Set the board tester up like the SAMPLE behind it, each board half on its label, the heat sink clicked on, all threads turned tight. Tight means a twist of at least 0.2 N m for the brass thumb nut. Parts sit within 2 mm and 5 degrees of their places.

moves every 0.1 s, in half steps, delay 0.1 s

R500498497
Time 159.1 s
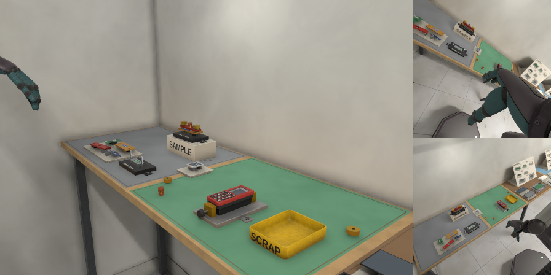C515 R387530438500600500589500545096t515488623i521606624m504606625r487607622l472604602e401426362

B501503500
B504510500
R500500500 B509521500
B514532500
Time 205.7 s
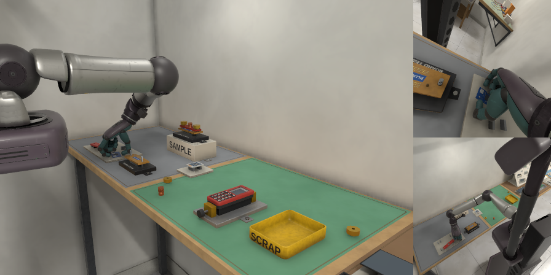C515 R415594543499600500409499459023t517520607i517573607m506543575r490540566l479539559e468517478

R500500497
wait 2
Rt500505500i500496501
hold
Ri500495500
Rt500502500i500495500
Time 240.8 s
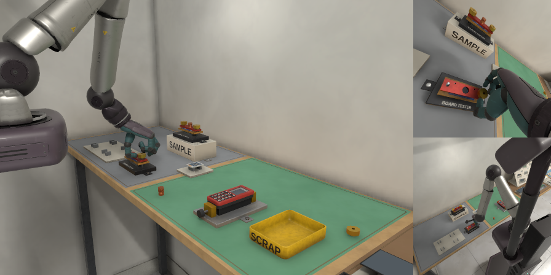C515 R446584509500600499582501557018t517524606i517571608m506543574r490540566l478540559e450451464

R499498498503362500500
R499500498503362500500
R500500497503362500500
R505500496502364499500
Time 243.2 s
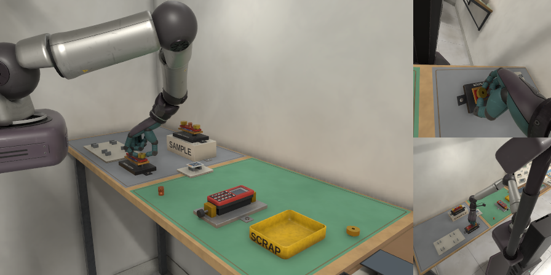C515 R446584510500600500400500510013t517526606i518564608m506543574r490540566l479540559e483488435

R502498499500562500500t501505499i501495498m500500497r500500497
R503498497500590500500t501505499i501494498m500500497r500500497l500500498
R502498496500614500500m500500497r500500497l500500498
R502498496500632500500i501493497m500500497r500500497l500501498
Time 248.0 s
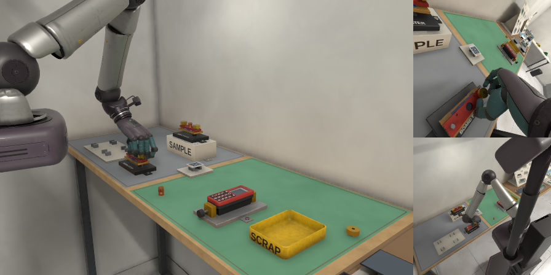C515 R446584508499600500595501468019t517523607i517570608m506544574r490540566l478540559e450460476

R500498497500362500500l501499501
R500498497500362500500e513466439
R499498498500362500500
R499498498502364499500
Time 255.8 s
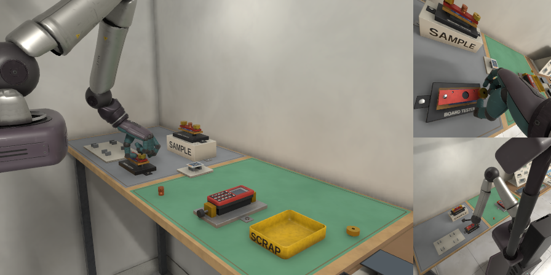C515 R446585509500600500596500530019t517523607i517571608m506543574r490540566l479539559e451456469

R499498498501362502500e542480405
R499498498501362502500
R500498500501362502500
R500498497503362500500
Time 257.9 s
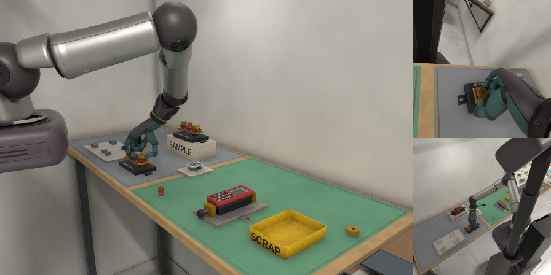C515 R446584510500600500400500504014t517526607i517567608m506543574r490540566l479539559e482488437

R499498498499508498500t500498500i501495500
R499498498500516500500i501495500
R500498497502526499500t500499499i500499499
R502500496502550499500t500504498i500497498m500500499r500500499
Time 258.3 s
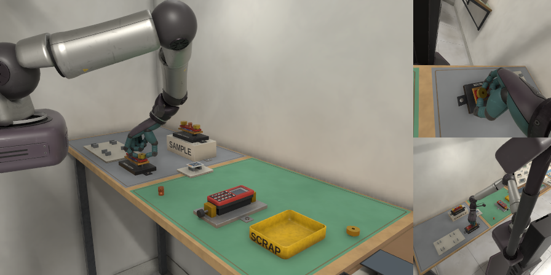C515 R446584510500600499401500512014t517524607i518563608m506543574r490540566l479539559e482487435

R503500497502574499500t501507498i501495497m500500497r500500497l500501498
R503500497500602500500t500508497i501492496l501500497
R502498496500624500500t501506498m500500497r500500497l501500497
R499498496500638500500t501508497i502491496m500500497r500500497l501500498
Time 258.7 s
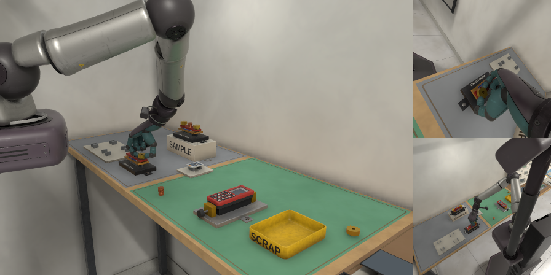C515 R446585510501600499419501559011t517528606i518563607m506544571r490540563l479539556e480479427

R499500496501644502500i502491496m500500497r500500497l500500498
R496500495501644502500t501507497m500500497r500500497l500500498
R496500495501644502500e405384632
R496500495502646499500m500500497r500501497l500501498e398408654
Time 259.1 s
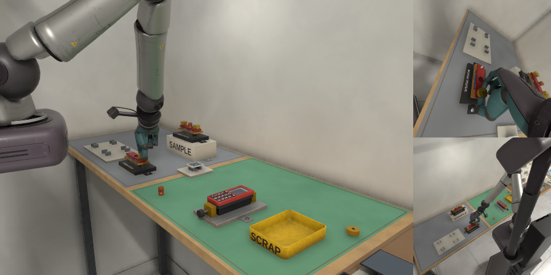C515 R447585509498600499488500599011t516528606i518564608m507544567r490540560l479539554e469459436

R497498497500646497500e401440657
R499500496496646495500i501490496m500500497r500501498l500501498
R498500494496640495500e414484636
R496500495496614495500
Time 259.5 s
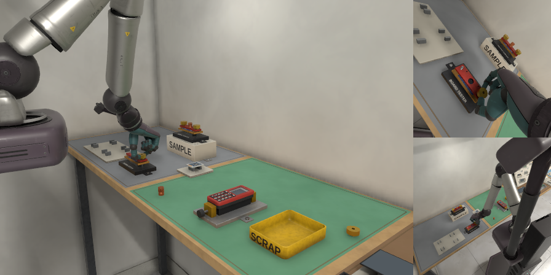C515 R447584509498600501565501576011t516528607i518563608m507544564r490541557l479540552e454451460

R496500495497584497500m500501499r500501499l500501499
R495500497497562500500
R496500498497552500500
R494500500498548501500i502491496r499501499l500501500
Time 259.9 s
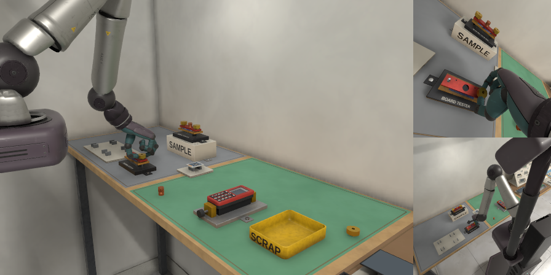C515 R447584508500600500591500541011t518528607i518563608m507545563r490542556l478541551e447452469

R494500500500550500500
R494500500500574500500e492520533
R494500500500604500500
R494500500498630501500
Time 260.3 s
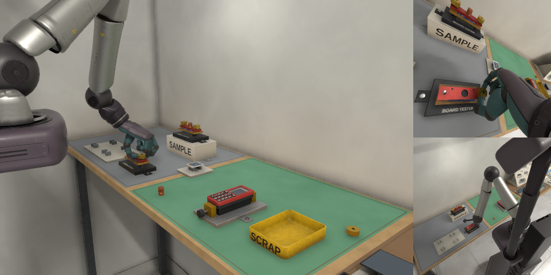C515 R446584508500600501600500503011t517528607i518563608m507545563r490542556l478542551e445455474

R493500501498640501500
R493500501500644503500
R494500502501646502500
R494500502501646502500
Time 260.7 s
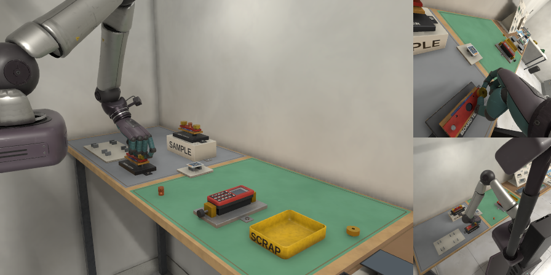C515 R446584508501600501571500430011t517528607i518564608m507545563r490542556l478542551e447462479

R495500504501646502500
R495502504500646503500
R497500503501642502500
R498500504501624502500
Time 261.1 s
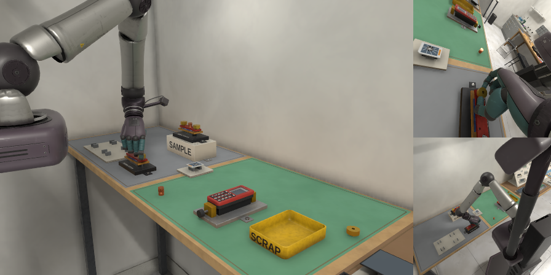C515 R445584508501600500497500400011t518528607i518564608m507545563r490542556l478542551e455468478

R500500503501600502500e556530457
R498500501501566502500
hold
hold
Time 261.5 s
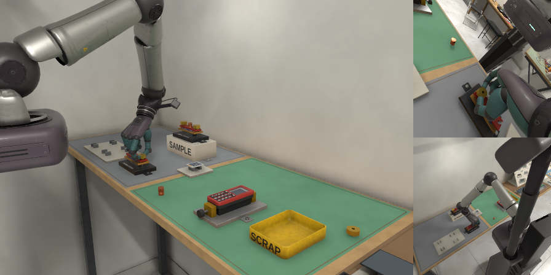C515 R445584509500600500453500412011t518528607i518564608m507545563r490542556l478542551e461472473

hold
hold
Rt500506497i501492496
R499500498500498500500t500502499i500497499
R499500498500494500500t500499500i500501500
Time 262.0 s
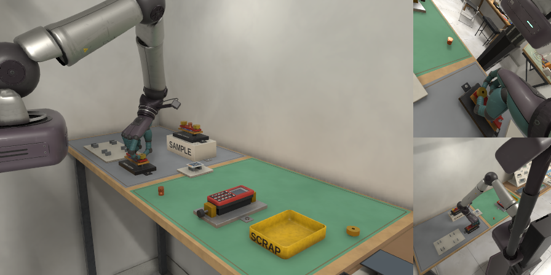C515 R445584509500600500452500412011t518528607i518564608m507545563r490542556l478542551e462472472

R499500498500488500500t500497500i500503500
R500500497502474499500t499494501i500505500
R499500496502454499500t499494500i499507500m500499505r500498503l500500502
R499498496500422500500t499498499i499504499m500499506r500498506l501498505
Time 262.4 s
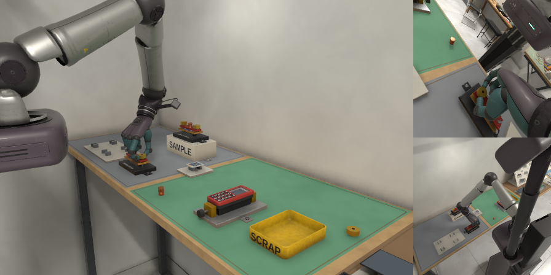C515 R445585509500600500460500408017t518524607i518568608m507545563r490542556l478542551e461472474

R499498496500392500500m500500507r500499505l501497505
R500498494500374500500m500500506l501498505
R500498494500366500500m500500505r500500502l500500503
R502498496500362500500r500500502l500500502
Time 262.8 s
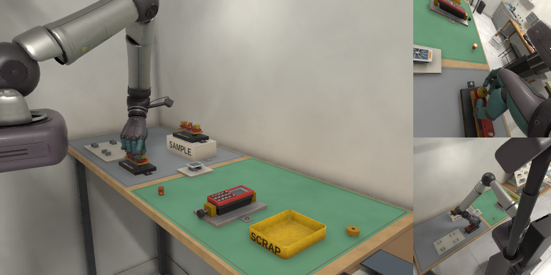C515 R445585509500600501510501400019t517523606i517571607m507544571r490541561l478539556e456470477

R500498497500362500500r500500502l500500502
R502498496500362497500r500500502
R500498497502362499500m500500501r500500502l501500501
R500496497502362499500
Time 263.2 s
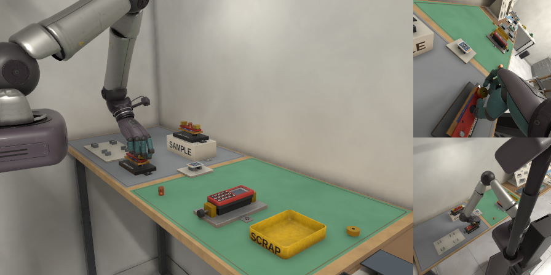C515 R446585508500600500583500445019t517523606i517571607m507544574r490541564l478539559e450461477

R502496499500362500500r500500501
R500496497500364500500e504462449
R499498498500364500500
R499498498502362499500
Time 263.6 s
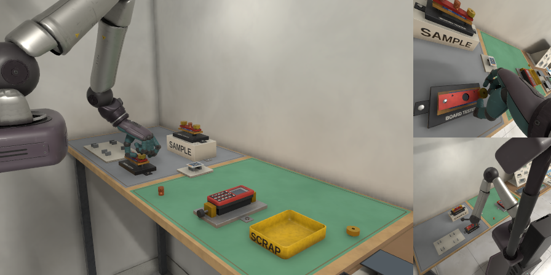C515 R446585509499600500598501520019t517523606i517571607m507544574r490541565l479539559e450454470

R499498498503362500500e546484410
R499498498501362502500
R499498498501362502500
R499498498501362502500e579530365
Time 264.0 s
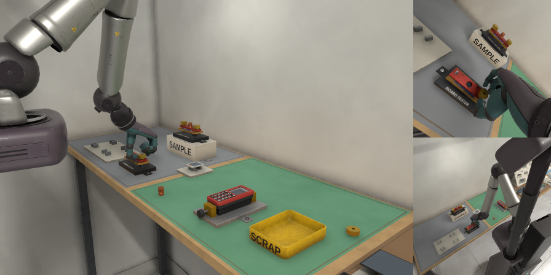C515 R446585509499600499554501584019t517523606i517571607m507544574r490541565l479539559e457452455

R500498497503362500500
R505498496503364500500
R510498496502364499500
R511498498502364499500e581628401
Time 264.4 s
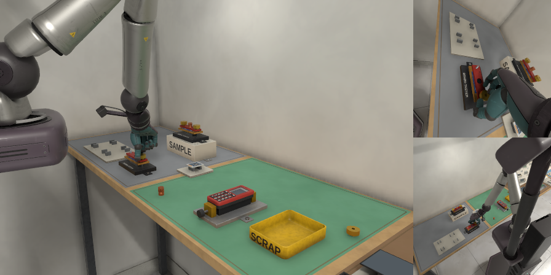C515 R444585509499600499478501598019t517523606i517571607m507544574r490541565l479539559e472463433

R511498498503364500500e566630445
R508496501501364502500e550618494
R503496500503368503500
R500496503500384503500
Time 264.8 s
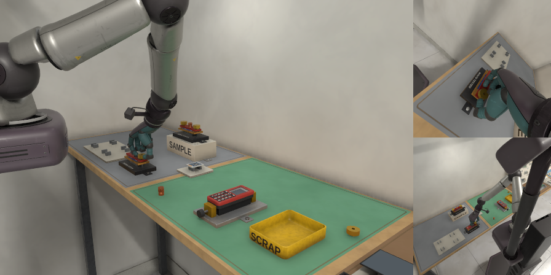C515 R446585509501600499415501553019t517523606i517571607m507544574r490541565l479539559e481482429

R498498501500408503500
R498498501498442501500
R500498500500470500500
hold
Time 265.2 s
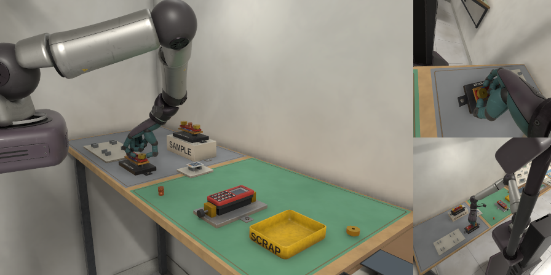C515 R446585509500600500400501506019t517523606i517571607m507544574r490541565l479539559e482488437

hold
R499498498
hold
Rt500505500i500495500
R499498498501502502500
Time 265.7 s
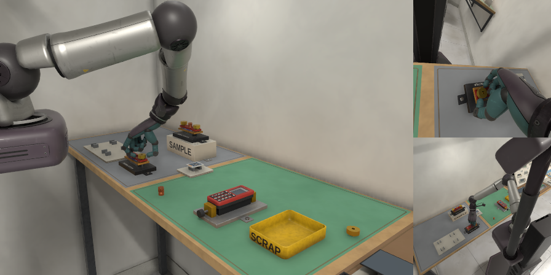C515 R446584510501600500400501504018t517524606i517570607m507544574r490541565l479539559e482488437

R499500498501504502500i500495500
R499500498501506502500t500498500i501495500
R499498498500512500500t500497500i501495500
R499498498500520500500t500498500i500500501
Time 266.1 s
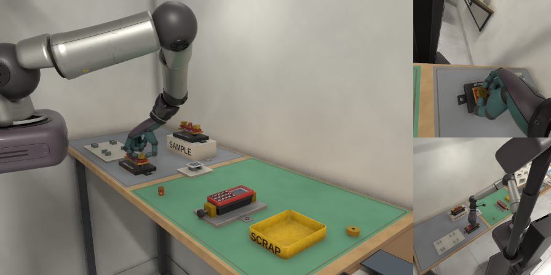C515 R446584510500600500400500507014t517525606i518564608m507544574r490541565l479539559e482488436

R500498497500538500500t500503499i500498499m500500499
R500500497500560500500t501507498i501495497m500500497r500500497l500500497
R500500497500588500500t501508498i501493496
R500498497500614500500m500500497r500500497l501500497
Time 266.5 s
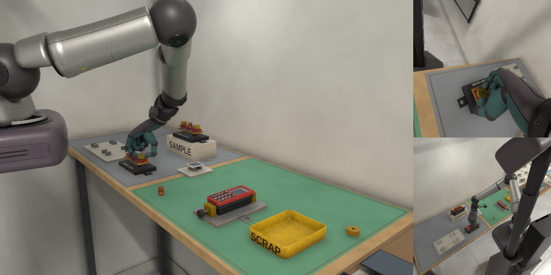C515 R446584510500600500407500536011t517527606i518563607m507544572r490540563l479539557e482484430

R499498496500632500500t501508498i501491497m500500497r500500497l501501498
R499500496501642502500t501508497m500500497l501501498
R496500495501644502500m500500497r500500497l500500498
R496500495501646502500m500500497r500501497l500500498
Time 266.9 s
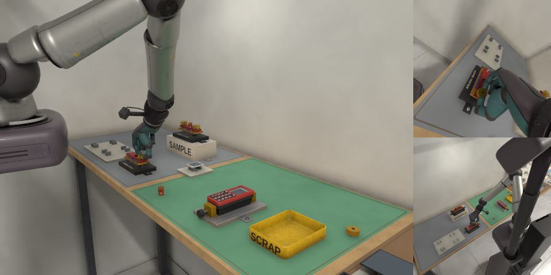C515 R447584509499600499458500591011t516528607i518563608m507544568r490541560l479540555e475467429

R495500497502646499500e403394648
R497500497500646497500m500500497r500501498l500501498
R497500497499646496500
R499500496496646495500e408478648
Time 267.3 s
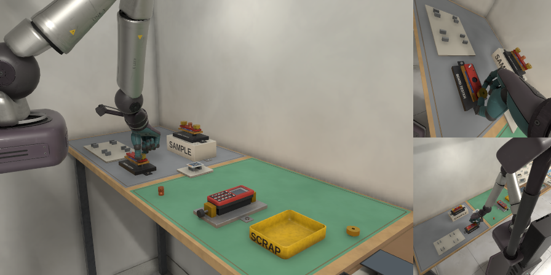C515 R446584509498600501539500592011t516528607i518563608m507544565r490541557l478541552e460453451

R499500496496646495500m500501498r500501499l500501499
R496500495497646497500
R495500497497646497500e449522594
R493500498499646498500
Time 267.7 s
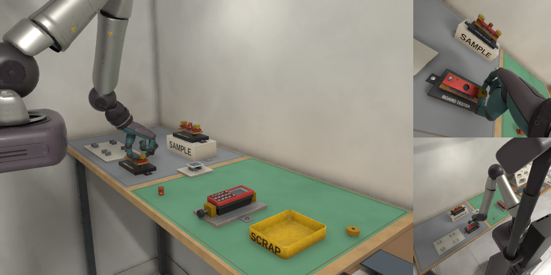C515 R447584508500600501594500534011t517528607i518563608m507545563r490542557l478542551e448453470

R493500498497646500500
R492500499498646501500
R492500499498646501500
R490502501498646501500
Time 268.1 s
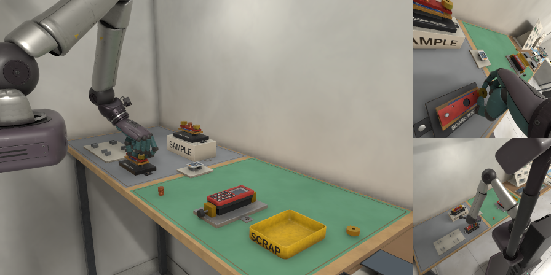C515 R446584508501600501588499453011t517528607i518563609m507545563r490542557l478542551e446459478

R491502502500646503500
R494502502500646503500
R494500502500646503500
R495500504500646503500
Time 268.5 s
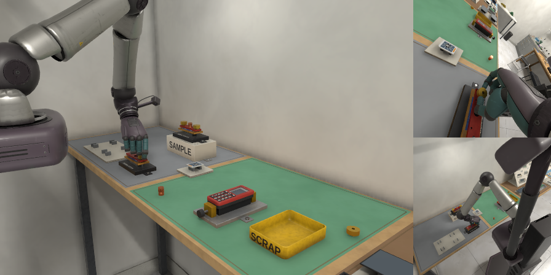C515 R446584508501600500525499403011t518528607i518564608m507545563r490542557l478542551e452467479

R495500504501632502500
R497500503501612502500t499507497i502491495r500501499e554530459
R497500503501578502500e550528460
R498500501501544502500
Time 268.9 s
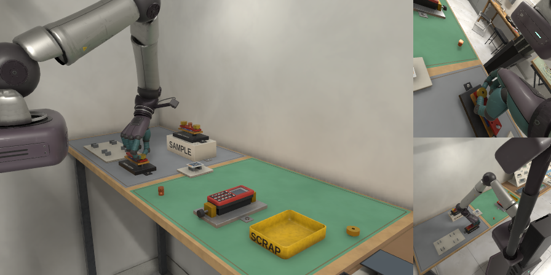C515 R445584509500600499459499409011t517528607i518564608m507545563r490543556l478542551e461472474

hold
R497500500
hold
hold
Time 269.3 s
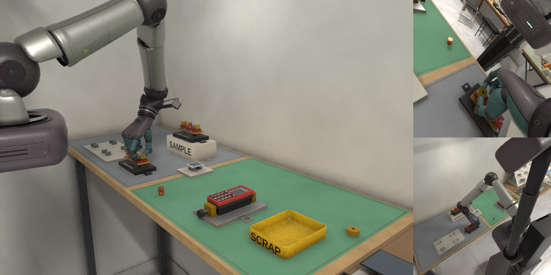C515 R445584509500600499452499412011t517528607i518564608m507545563r490543556l478542551e463473472

R499498498500500500500
hold
hold
hold
R500498497500500500500
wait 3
Rt499506497
Rt500503499i501495498
Rt500499500i500501500
Rt500497500i500502500
Rt499495500i499504500
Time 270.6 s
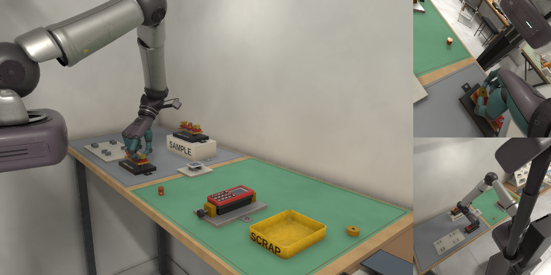C515 R445584509500600499451499413012t517528607i518565609m507545563r490543556l478542551e463473472

Rt499491500i499509499m500499503r500498502l500499502
Rt500494500i499508499m500499507r500499504
Ri499505499m500498507r500497504l501498505
Rt500501500m500500506r500499506l500499504
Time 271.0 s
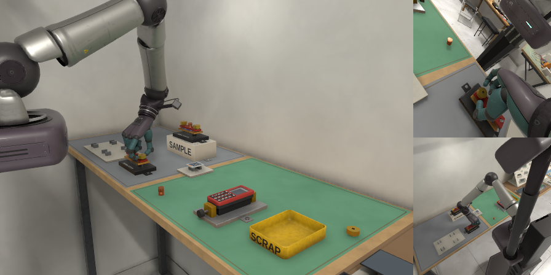C515 R445584509500600499451499413024t517519607i517574608m507543569r490541559l478540554e463473472

R497490497m500500505r500500504l500500503e505500493
R499478498502498499500i500499500r500500504l500500502e511500482
R511466488e517492467
R535458470r500500502l501500501
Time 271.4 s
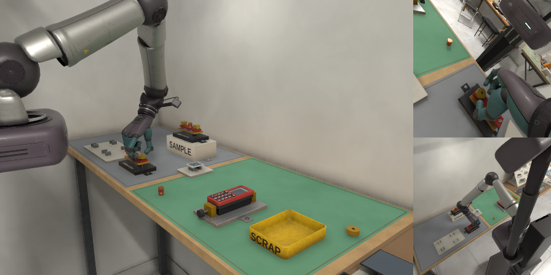C515 R446582509500600499452499412023t516521607i516573607m507543574r490540565l478540558e464473469

R565462447500494500500l501500501
R592474423500484500500
R610488410500468500500l500499501
R621496401500452500500
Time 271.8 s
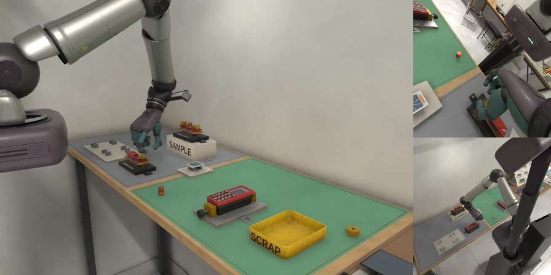C515 R459577499500600500459500409022t516521607i517573607m507543574r490541566l479540559e468468459

R624498398500436500500
R625498397500424500500e500466445
R625498397500414500500e493460446
R627498396499408498500
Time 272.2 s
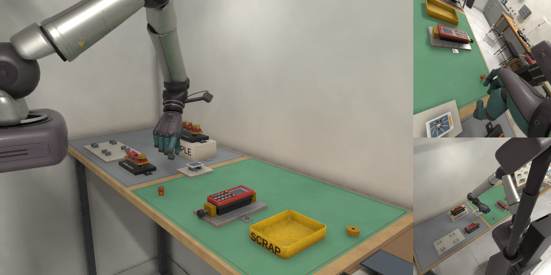C515 R480577483500600501498500400022t516521607i517573607m507543574r490541566l478539559e469463449

R625498397499400498500
R625498397499396498500
R625498397499392498500
R625498397500390497500
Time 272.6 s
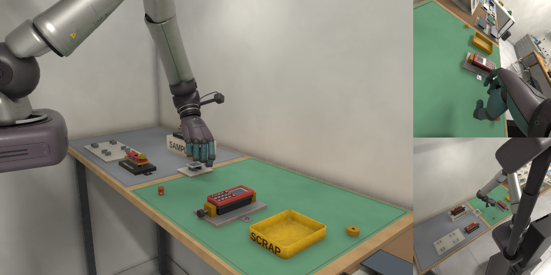C515 R502577466500600500552500415022t516521607i517573607m507543574r490541566l478539559e467457436

R625498397502388499500
R625498397502386499500
R624498398499388498500
R621498398499390498500
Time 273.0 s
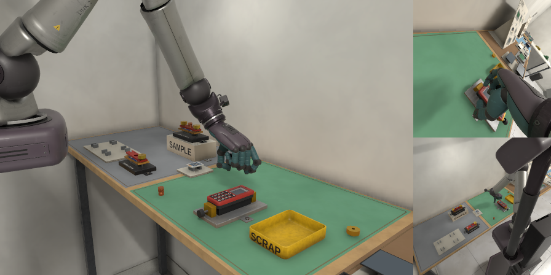C515 R521577452499600500589501455022t516521607i517573607m507543574r490541566l478539559e465453423

R621498398500394497500
R619500397502400499500
R621498398502406499500
R625496400502412499500
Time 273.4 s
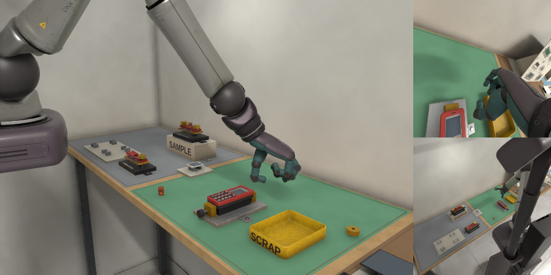C515 R544578433500600500598500519022t516521607i517573607m507543574r490541566l478539559e466455412

R625494403500420497500e559584504
R621496401502430499500
R609504406500446500500
R594520416500464500500
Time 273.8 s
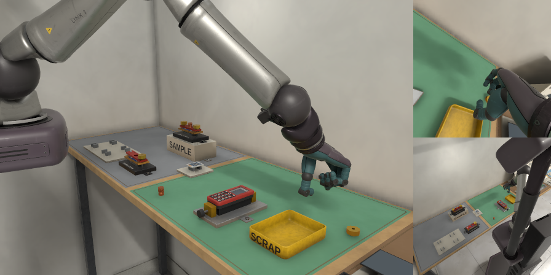C515 R565577418500600500582500557022t516521607i517573607m507543574r490541566l478539559e476471411

R573536437
R545546461
R522542483
R508532493
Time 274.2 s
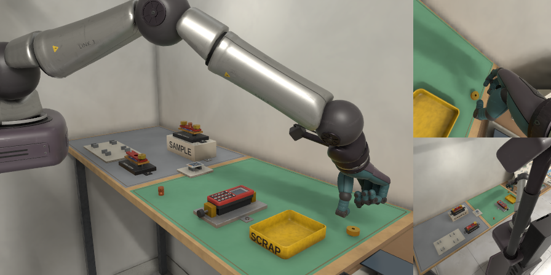C515 R575584409499600500577500564022t516521607i517573607m507543574r490541566l478539559e481488407

R502518499
hold
hold
hold
